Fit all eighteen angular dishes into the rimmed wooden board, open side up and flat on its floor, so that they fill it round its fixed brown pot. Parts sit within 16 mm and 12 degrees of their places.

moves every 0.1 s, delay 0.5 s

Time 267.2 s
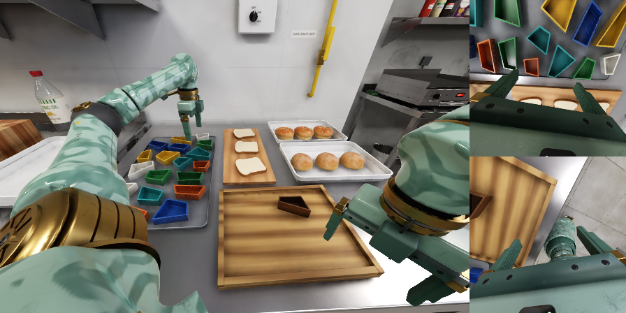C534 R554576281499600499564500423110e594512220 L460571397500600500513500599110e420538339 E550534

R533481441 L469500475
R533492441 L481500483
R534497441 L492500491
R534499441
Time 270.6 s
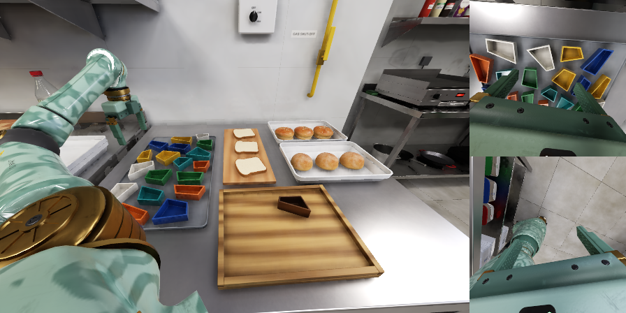C534 R599557203499600500564500423110e594518132 L409568383500600500512500599110e396544319 E550534

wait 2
L507500502500505500460
L516500505500511500460e504497504
L530499510500519500460e509492510
L542499515500528500460e517494519
L549500521500535500460
L551500528501538500481
L550500534501539500500
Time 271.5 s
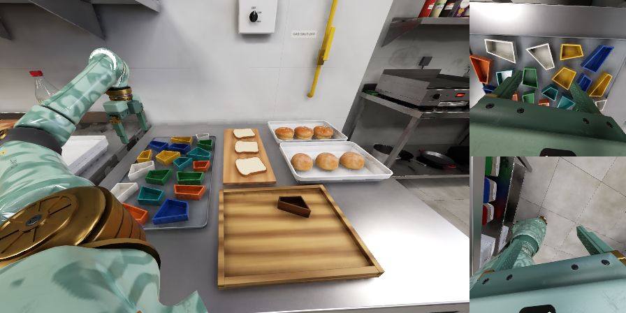C534 R599557203499600500564500423110e594518132 L413568385500600500520500598070e398543320 E550534

L546499536501539500500
L537499534501539500500
L527499528501540500500
L515500518502540500500
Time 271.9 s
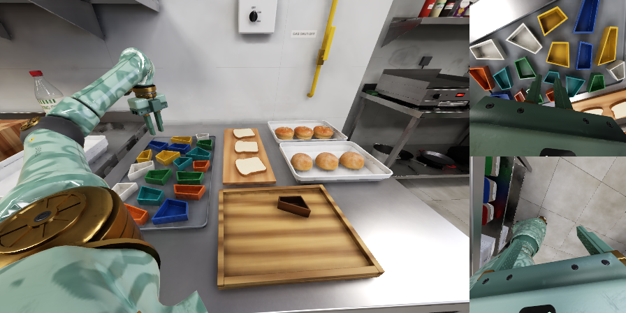C534 R599557203499600500564500423110e594518132 L433568394500600499565501576015e408541331 E550534

L506502509502539500500
L500509503501538500500
L499519501501537500500
L499529500501531500500e486509494
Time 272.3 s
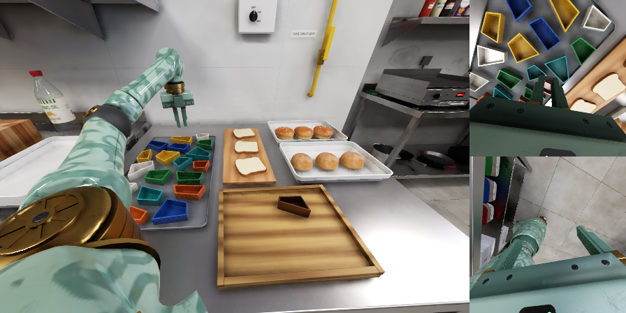C534 R599557203499600500564500423110e594518132 L450568408500600499597500526015e429539344 E550534

L499536500501522500500e487511495
L499537500500513500500e491511496
L499534500
L499524500500501499500
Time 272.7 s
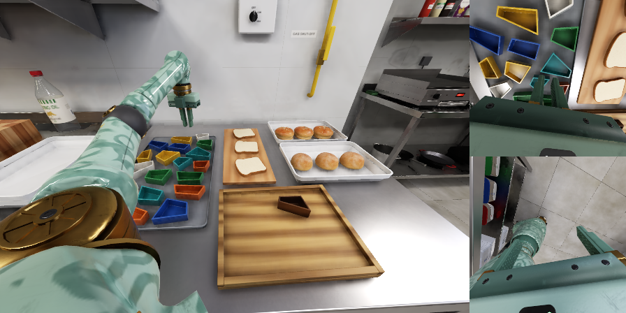C534 R599557203499600500564500423110e594518132 L452573410500600500595500469015e432542345 E550534

L499514499
L500505499
hold
hold
